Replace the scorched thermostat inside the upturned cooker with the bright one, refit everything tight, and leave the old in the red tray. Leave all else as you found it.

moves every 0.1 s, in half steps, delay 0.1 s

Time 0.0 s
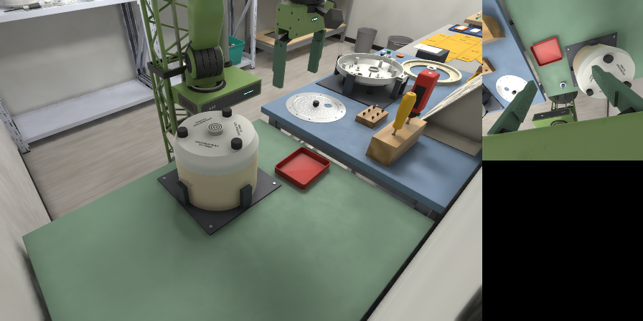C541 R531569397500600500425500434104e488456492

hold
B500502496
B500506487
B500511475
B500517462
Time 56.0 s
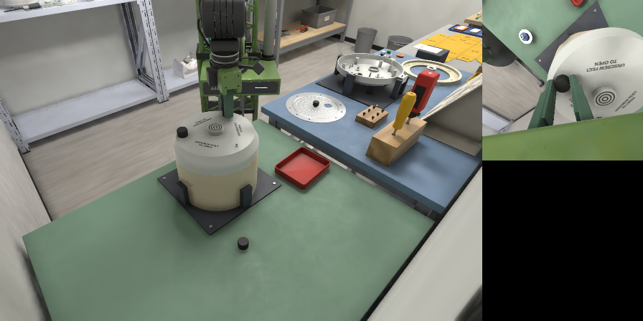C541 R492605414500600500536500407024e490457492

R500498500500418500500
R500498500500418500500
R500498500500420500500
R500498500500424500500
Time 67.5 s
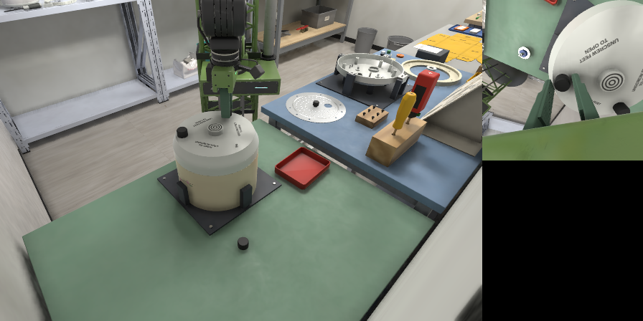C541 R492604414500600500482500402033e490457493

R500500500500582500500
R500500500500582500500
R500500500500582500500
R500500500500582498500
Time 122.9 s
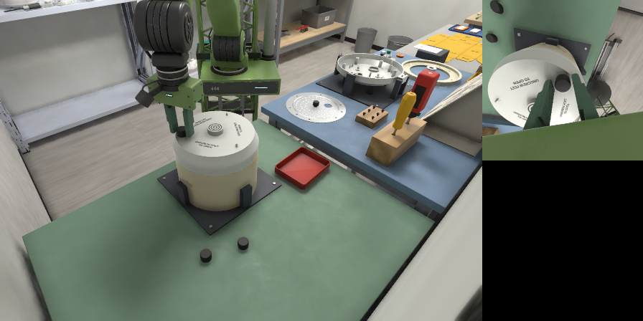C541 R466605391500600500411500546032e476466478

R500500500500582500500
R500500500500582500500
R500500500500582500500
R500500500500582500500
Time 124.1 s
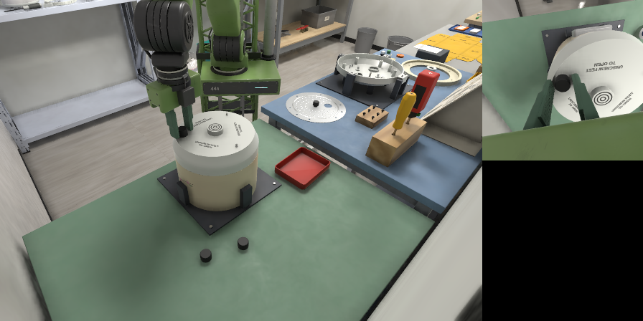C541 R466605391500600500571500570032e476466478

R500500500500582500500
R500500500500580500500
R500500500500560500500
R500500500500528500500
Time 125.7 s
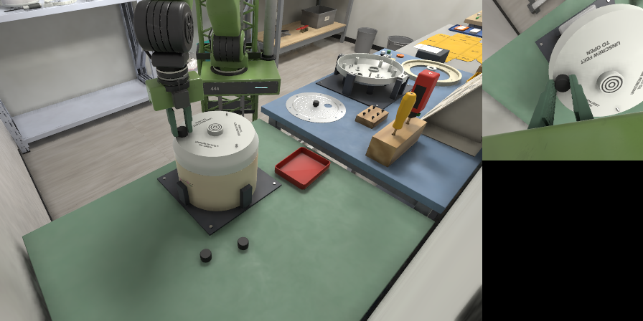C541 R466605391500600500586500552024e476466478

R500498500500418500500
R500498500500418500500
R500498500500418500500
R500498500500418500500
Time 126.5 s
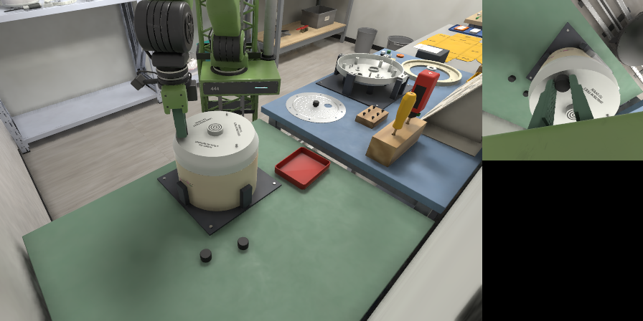C541 R466605391500600500479500598024e477466478

R500498500500420500500
R500498500500420500500
R500498500500418500500
R500498500500418500500
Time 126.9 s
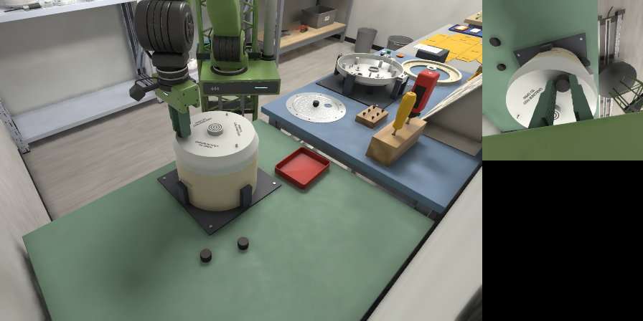C541 R466605391500600500427500568024e477466478

R500498500500418500500
R500498500500418500500
R500498500500420500500
R500498500500420500500
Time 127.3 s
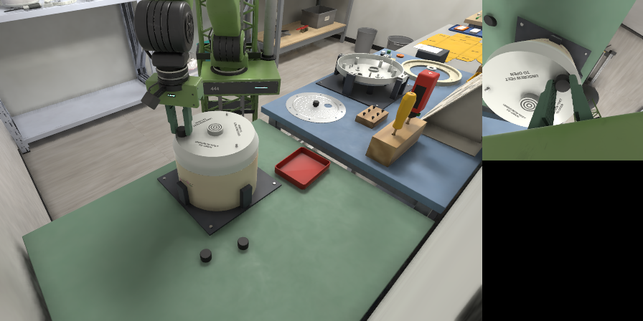C541 R466605391500600500401500512024e477466478

R500498500500418500500
R500498500500418500500
R500498500500420500500
R500498500500420500500
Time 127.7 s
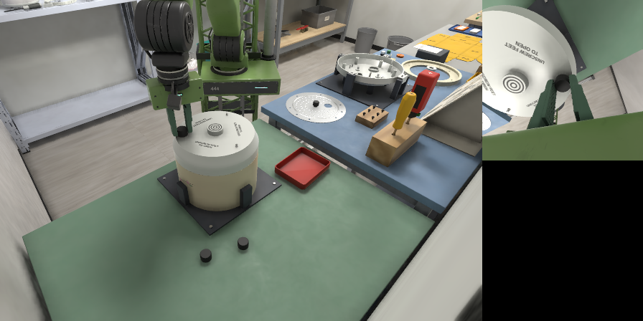C541 R466604391500600500412500453024e476466478

R500498500500418500500
R500498500500418500500
R500498500500418500500
R500498500500420500500
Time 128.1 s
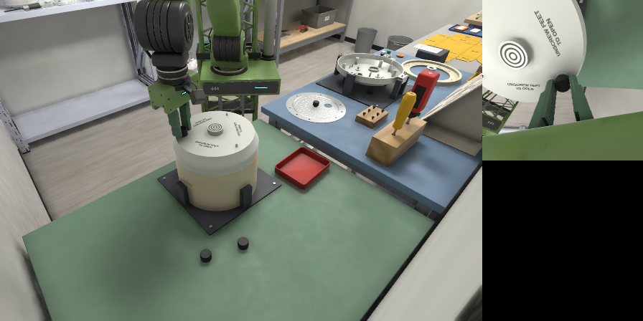C541 R466604391500600500456500410024e476466478

R500498500500420500500
R500498500500418500500
R500498500500418500500
R500498500500418500500
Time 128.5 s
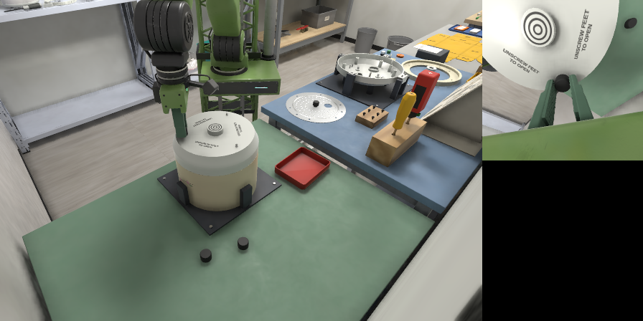C541 R466604391500600500516500401024e476466478

R500498500500420500500
R500498500500420500500
R500498500500418500500
R500498500500418500500
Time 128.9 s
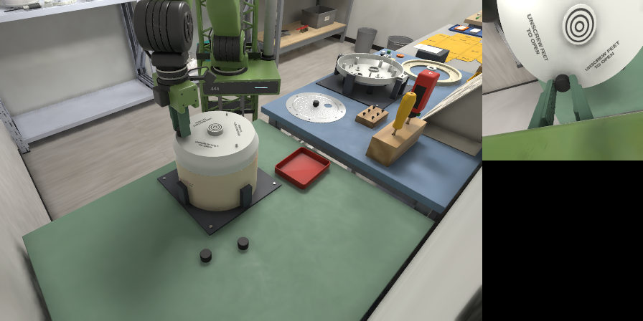C541 R466604391500600500570500428024e476466478

R500498500500426502500
R500498500500456502500
hold
hold
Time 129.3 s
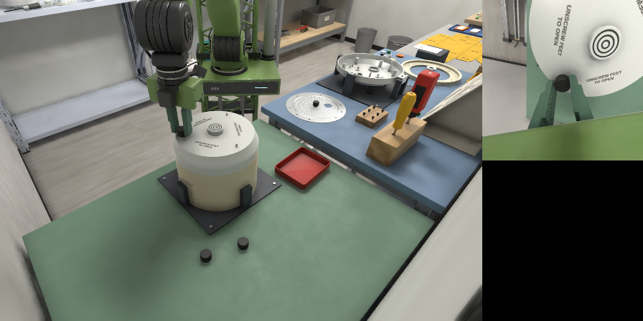C541 R466604391500600500593500464024e476466478

hold
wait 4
R500496500500512500510
R500496500500526500509
R500498500502550500500
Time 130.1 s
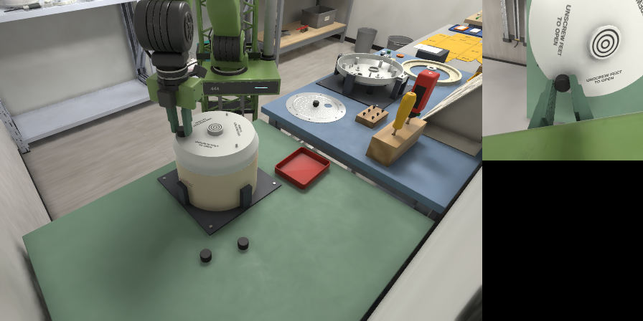C541 R466604391500600500592500461026e476466479

R500500500502572500500
R500500500500580500500
R500500500500582500500
R500502500500582500500
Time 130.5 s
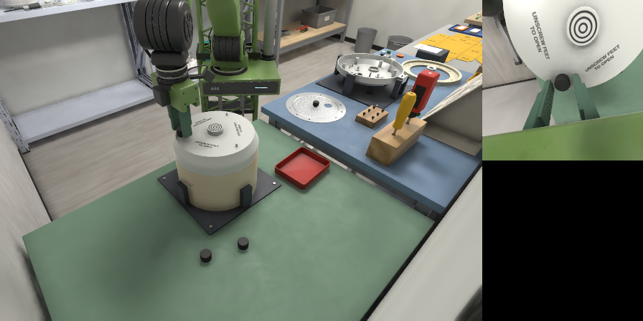C541 R466604391500600500563500423033e476466479

R500500500500582500500
R500498500500582500500
R500500500500582500500
R500502500500582500500
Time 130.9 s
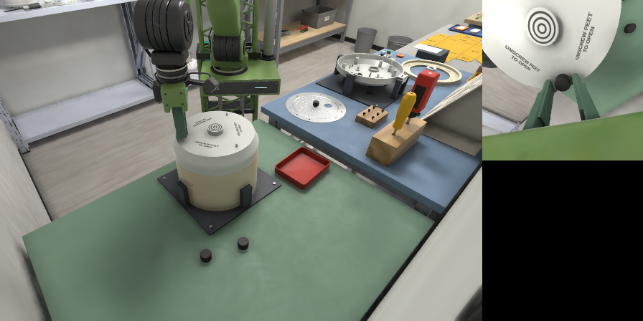C541 R466604391500600500506500400033e476466479

R500500500500582500500
R500500500500582500500
R500500500500582500500
R500500500500582500500
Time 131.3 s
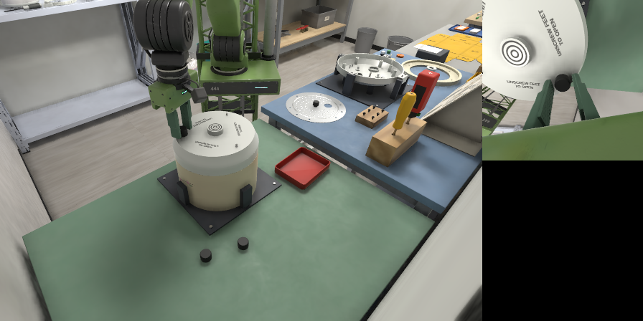C541 R466604391500600500446500416033e477466479

R500500500502582500500
R500498500500582500500
R500500500500578500500
R500500500500550500500
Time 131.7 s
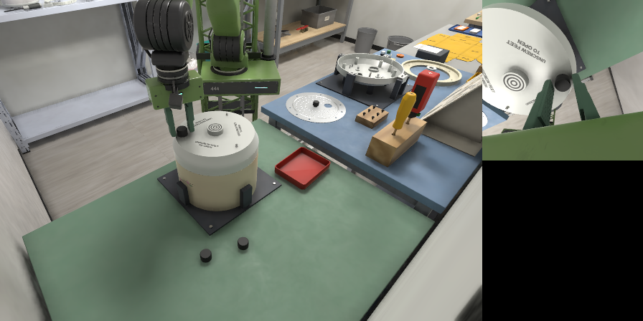C541 R466604391500600500407500463033e477466479

R500500498500518500500
R500500500
hold
hold
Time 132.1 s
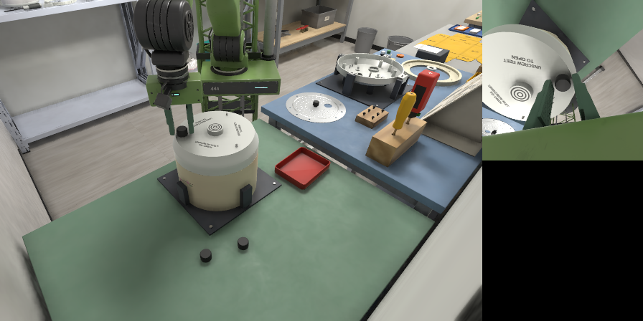C541 R466604391500600500401500485033e477466479

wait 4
R500502500500500500485
hold
R500500500
hold
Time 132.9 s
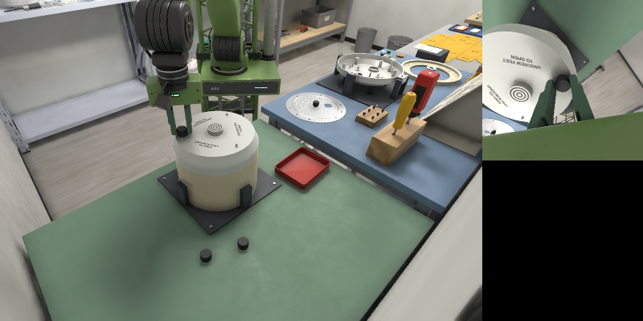C541 R466604391500600500401500484025e477466478

hold
hold
R500498500500484500490
R500498500500452500500
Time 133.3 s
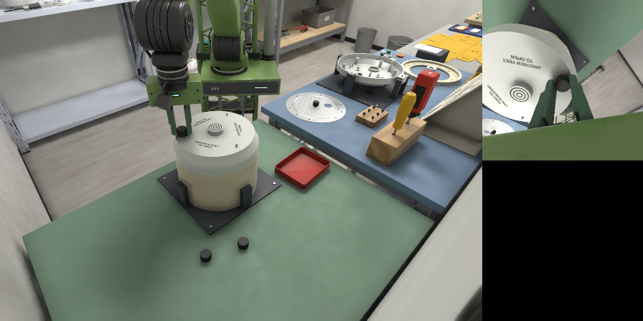C541 R466604391500600500401500483024e477466478

R500498500500428500500
R500498500500420500500
R500498500500418500500
R500498500500418500500
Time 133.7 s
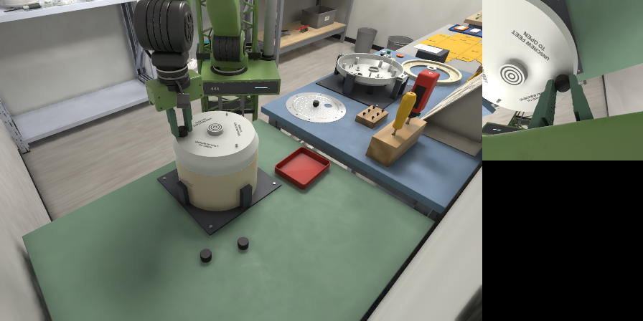C541 R466604391500600500424500435024e476466478

R500498500500418500500
R500498500500418500500
R500498500500418500500
R500498500500418500500
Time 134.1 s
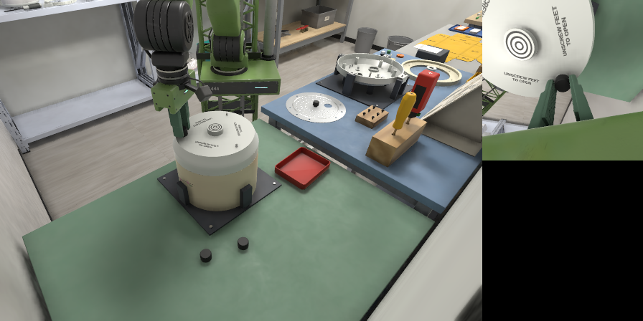C541 R466604391500600500476500403024e476466478

R500498500500418500500
R500496500500418500500
R500496500500418500500
R500494500500418500500
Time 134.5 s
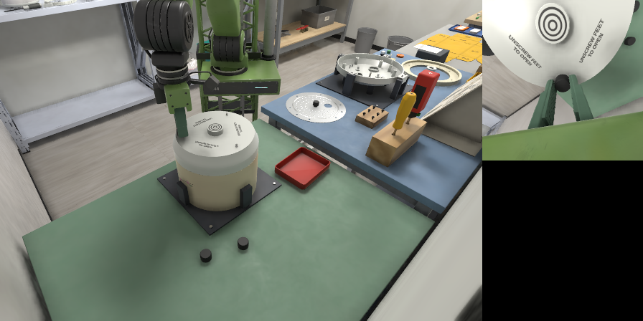C541 R466604391500600500537500407024e477466478

R500492500500418500500
R500492500500418500500
R500490498500418500500
R498490498500440500500
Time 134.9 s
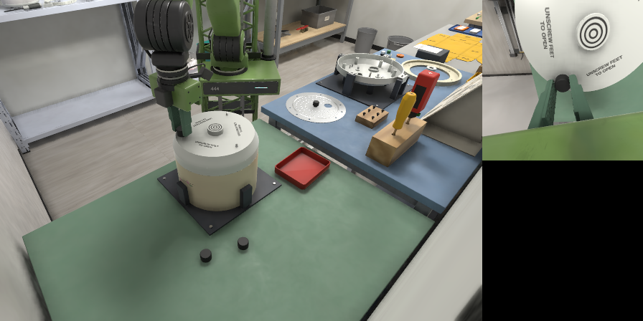C541 R466604391500600500585500447024e477466479

R500496500500474500500
R500502502
hold
hold
R508490497500504500500
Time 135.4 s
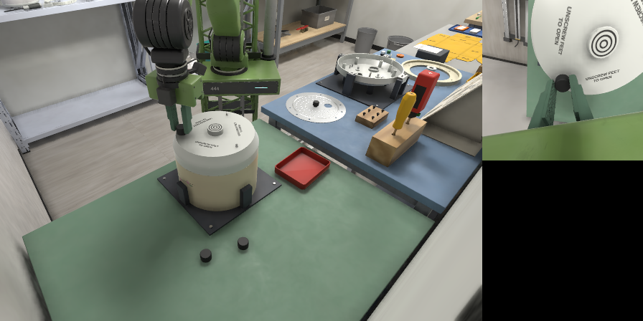C541 R466603391500600500593500464024e477465479

R518474496500512500500
R543472492500528500500
R575484483500548500500
R596496477500560500500
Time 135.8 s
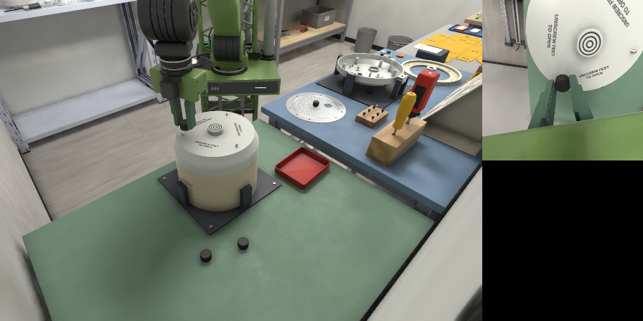C541 R470599390500600500589500454024e479464481

R600500476500562500500
R600500476500564500500
R600500476500564498500
R600498476500564498500
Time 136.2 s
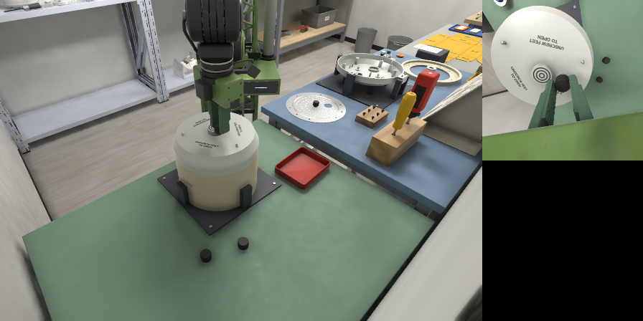C541 R491598385499600500558501419024e490466478

R600500476500564500500
R602502476500566500500
R600502476500566498500
R598500477500564498500
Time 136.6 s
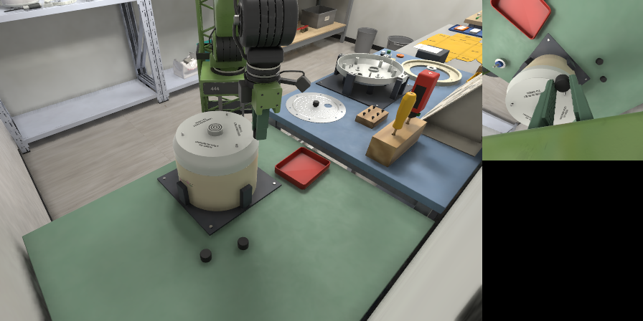C541 R514598380499600500513500401024e501469474

R596506477500566500500
R590514479500568500500
R584524480498568500500
R571542483498570498500
